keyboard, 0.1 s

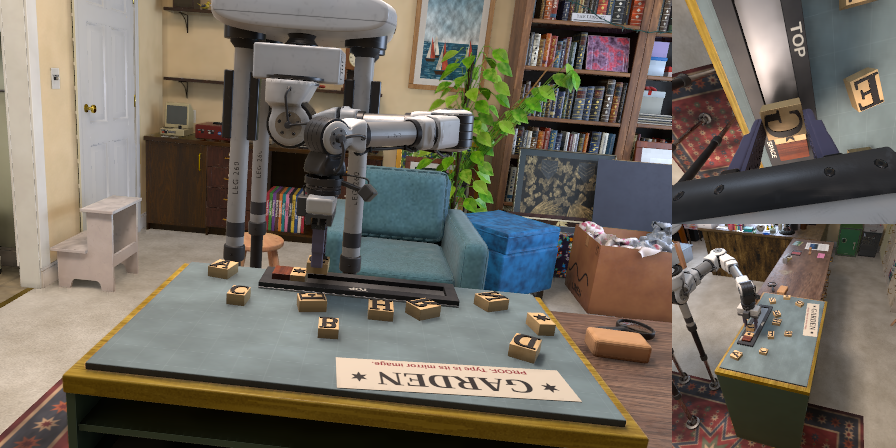R -9 314 976, 0 100 -1, -7 -1 -100, 45. Base. Camera 1137, 2 25 97, 100 -8 0

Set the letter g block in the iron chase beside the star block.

> f3 x5
